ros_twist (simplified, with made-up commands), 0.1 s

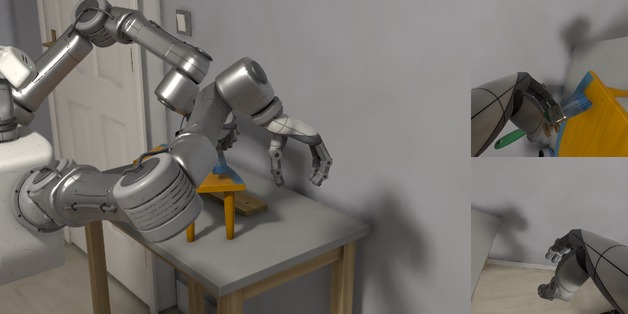R 484 -461 268, 1 0 -100, 91 -42 1, 53, tips 13 16 134, 25 85 136, 7 86 135, -11 86 131. L 532 -105 236, 23 56 -80, -94 33 -4, 31, tips 14 -25 134, 26 -72 135, 8 -72 135, -11 -47 60. Base. Camera -323 -1370 745, 55 76 -34, 81 -59 -2

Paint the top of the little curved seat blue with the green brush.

right_twist: {linear: {x: 0.000, y: 0.000, z: 0.000}, angular: {x: 0.00, y: 0.00, z: 0.00}}
right_gripper: {position: 0.053}
right_thumb: {thumb_x: 0.000, thumb_y: 0.000, thumb_z: 0.000}
right_index: {index_x: 0.000, index_y: 0.000, index_z: 0.000}
right_middle: {middle_x: 0.000, middle_y: 0.000, middle_z: 0.000}
right_ring: {ring_x: 0.000, ring_y: 0.000, ring_z: 0.000}
left_twist: {linear: {x: 0.016, y: -0.134, z: -0.020}, angular: {x: 0.00, y: -0.01, z: -0.35}}
left_gripper: {position: 0.016}
left_thumb: {thumb_x: 0.000, thumb_y: 0.000, thumb_z: -0.010}
left_index: {index_x: 0.000, index_y: 0.000, index_z: 0.000}
left_middle: {middle_x: 0.000, middle_y: 0.000, middle_z: 0.000}
left_ring: {ring_x: 0.000, ring_y: 0.000, ring_z: 0.000}
cmd_vel: {linear: {x: 0.000, y: 0.000}, angular: {z: 0.00}}
